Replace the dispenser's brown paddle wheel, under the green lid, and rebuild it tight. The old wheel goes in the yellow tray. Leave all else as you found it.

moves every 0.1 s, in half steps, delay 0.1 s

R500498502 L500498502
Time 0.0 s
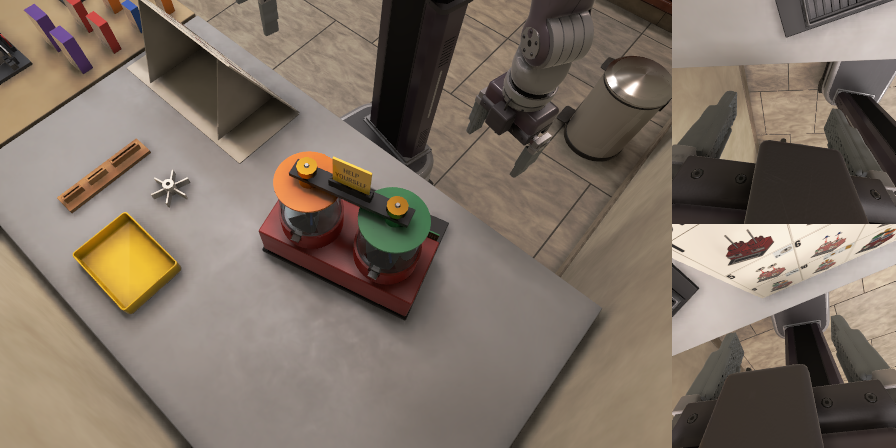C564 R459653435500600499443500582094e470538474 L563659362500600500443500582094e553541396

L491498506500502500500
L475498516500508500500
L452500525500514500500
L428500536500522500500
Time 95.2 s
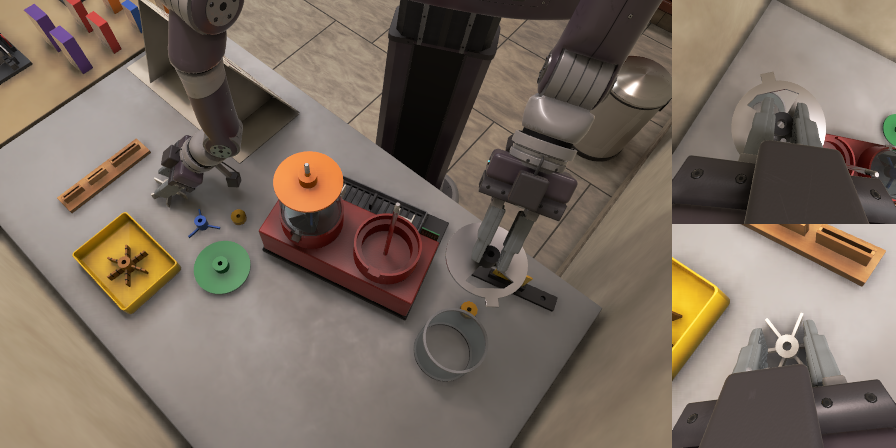C564 R404708375429571499499500600040e454599383 L545636303471571436409500541022e573531366

hold
hold
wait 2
R504482502
R506464501500498500500
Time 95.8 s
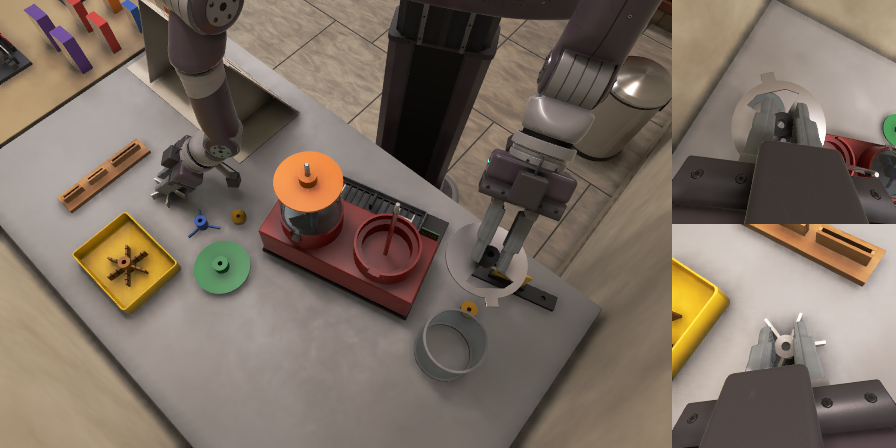C564 R404708375429571499499500600022e454599383 L545636303471571436409500541022e573531366

R517442493500494500500
R532424485500488500500
R552418477502480501500e516418472 Le502500501
R567418471502474501500
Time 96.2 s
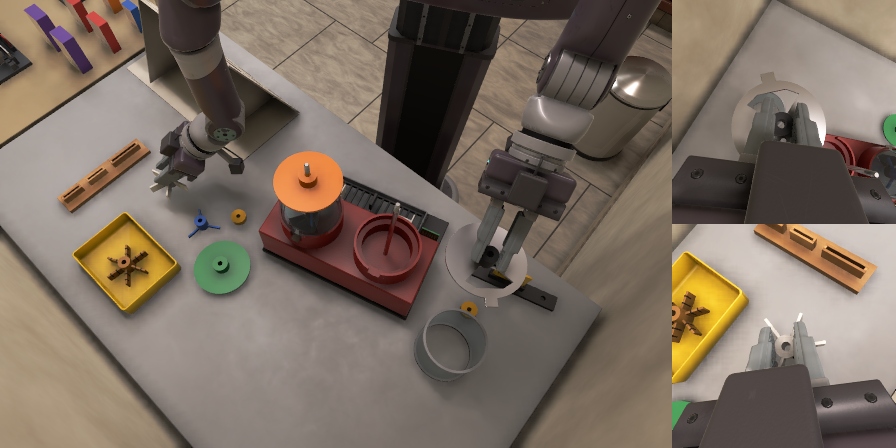C564 R409694373430571494492500600022e454587381 L545636303471571436409500541022e573531366

R571420467499472502500
R570424469499472502500
R571422467500470500500
R571422467500468500500
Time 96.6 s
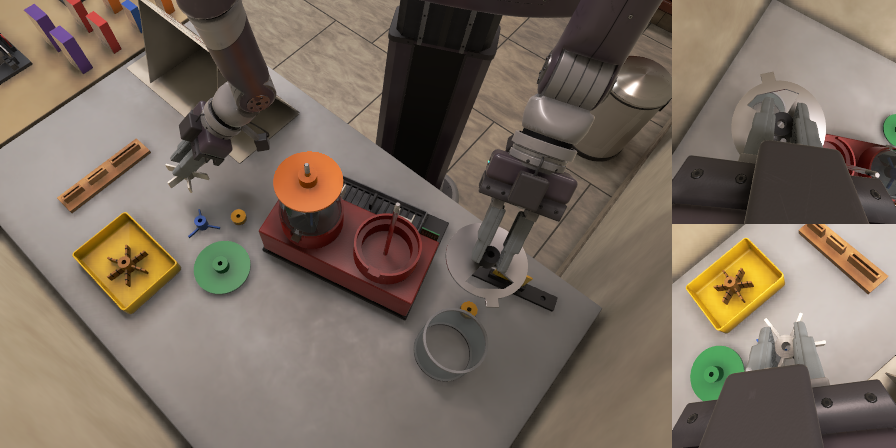C564 R425677365432571479471500596022e462569375 L545636302471571436409500541022e573531366

R573422468500468500500
R573422468500468500500
R574420466500466500500
R575422464500464500500
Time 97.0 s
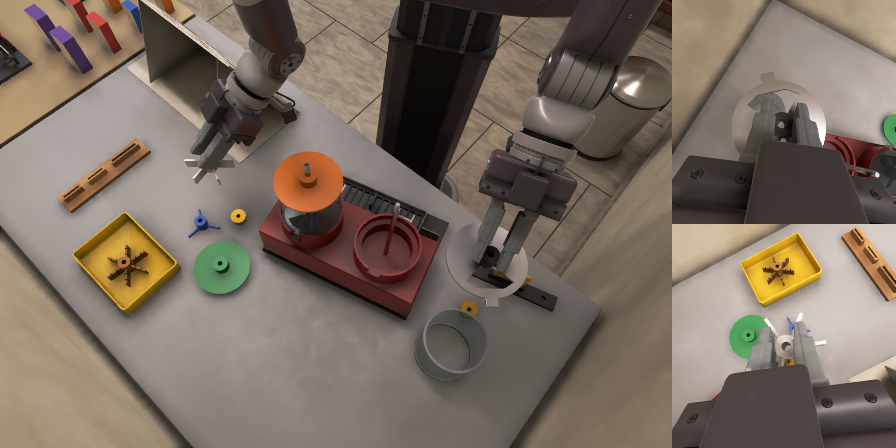C564 R441659358439571464449500586022e473552374 L545636303471571436409500541022e573531366

R573424463498464499500
R573424463498464499500
R576426461500464500500
R580432462500462500500
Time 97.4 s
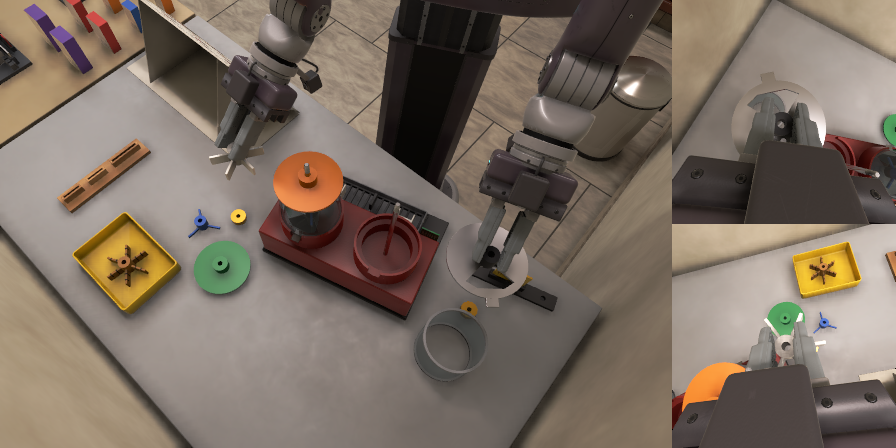C564 R458643350451571449428500569022e485535378 L545636303471571436409500541022e573531366

R584444464500462500500
R584460467500462500500
R590474465498460499500
R590486465499462497500
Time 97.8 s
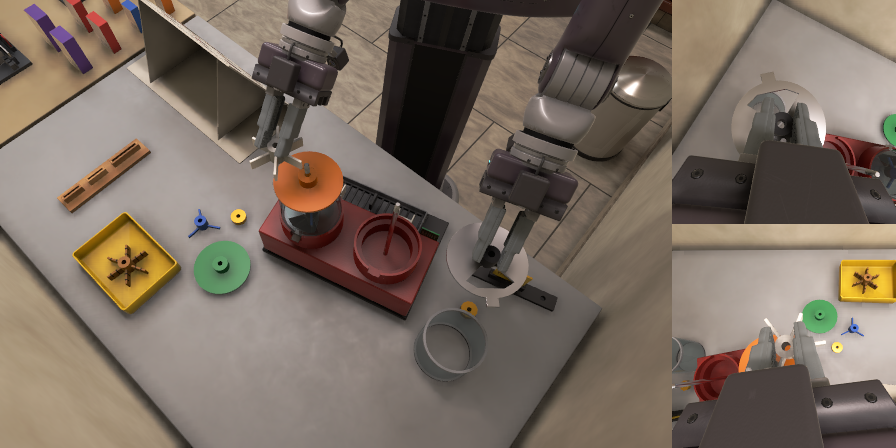C564 R476632342467571437411499546022e495523383 L545636303471571436409500541022e573531366

R594492465501462498500
R594494465500460500500
R598496463498460499500
R598500463499462497500
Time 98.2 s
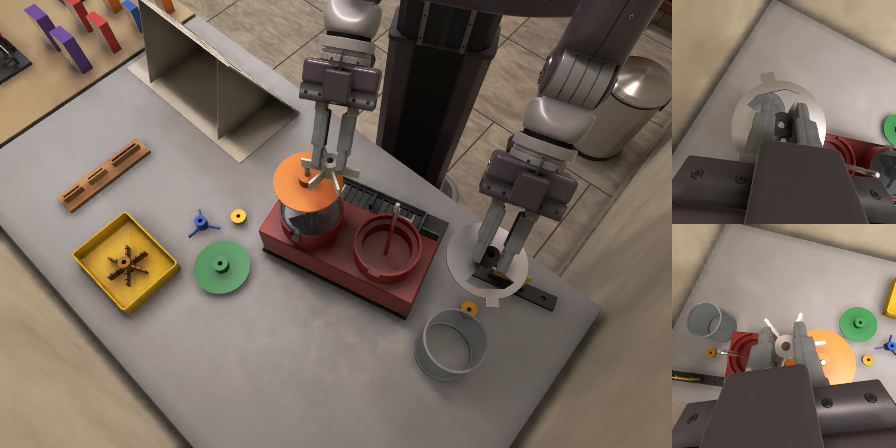C564 R497630334486571431402499519022e503521384 L545636302471571436409500541022e573531366

R597504464501464498500
R591508468501466498500
R566514477498474499500
R535518489498486499500
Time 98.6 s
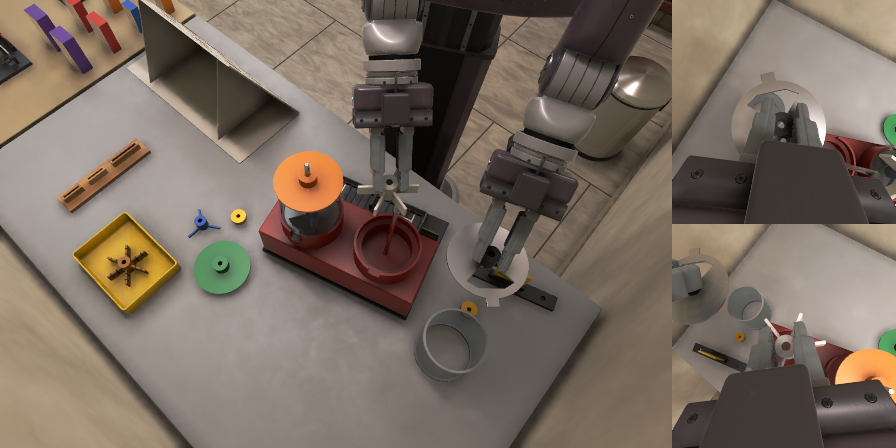C564 R516632326504571430400500494022e511523382 L545636303471571436409500541022e573531366

R515510497
hold
R501498503
hold
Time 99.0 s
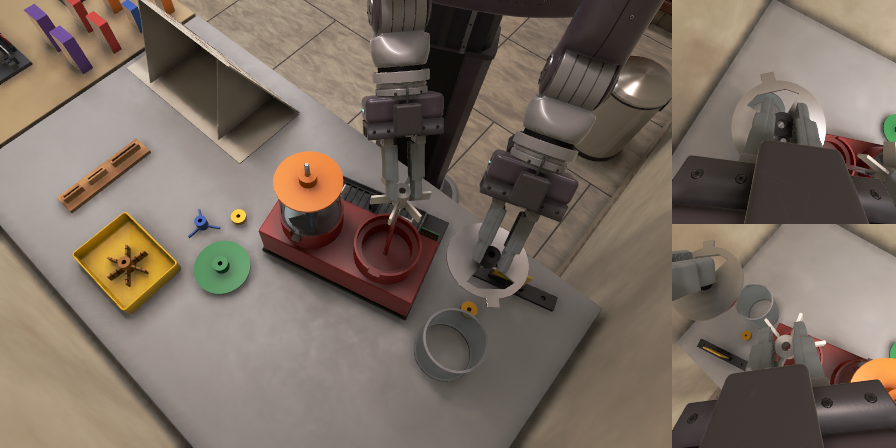C564 R519634325507570429401500490022e512526380 L545636302471571436409500541022e573531366

hold
hold
R498500504
hold
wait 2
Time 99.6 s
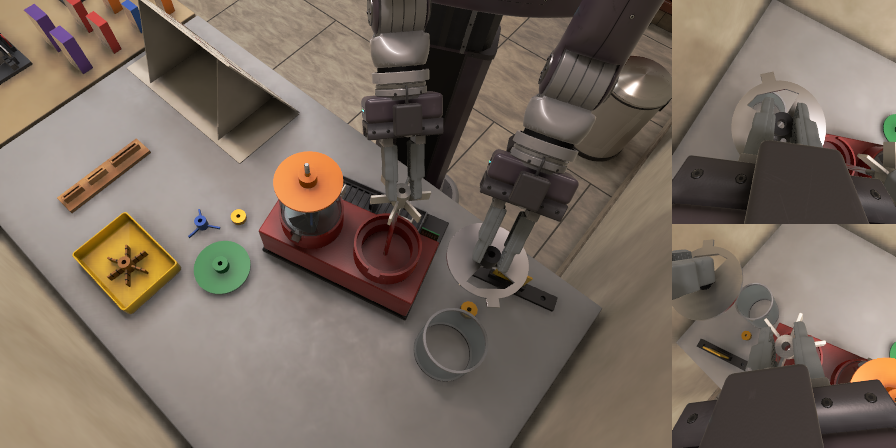C564 R519634325507570429401500490022e512526380 L545636302471571436409500541022e573531366

R499502502
R499506502
R498506504
R498506504
R501508503500498500500
